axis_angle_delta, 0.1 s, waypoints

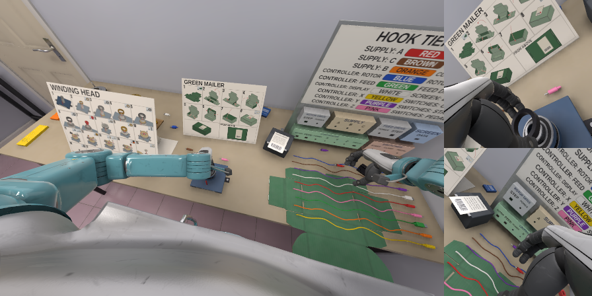R 420 -352 222, 0 0 -100, 100 0 0, 57, tips 15 11 124, 24 83 125, 6 83 125. L 384 146 111, 0 0 -100, -95 -32 0, 42, tips 16 -19 124, 24 -77 125, 6 -76 125. Base. Head 14 55. Camera 105 18 668, 56 14 -82, 24 -97 0

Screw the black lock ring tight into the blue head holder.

right position: 0.0 0.0 0.0; gripper: 5.8; thumb: 0.0 0.0 0.0; index: 0.0 0.1 0.0; middle: 0.0 0.1 0.0
left position: 0.0 0.2 -0.2; gripper: 2.8; thumb: 0.1 -1.2 -0.2; index: -0.1 0.7 -0.1; middle: 0.0 0.5 -0.1
base: 0.0 0.0 0.0
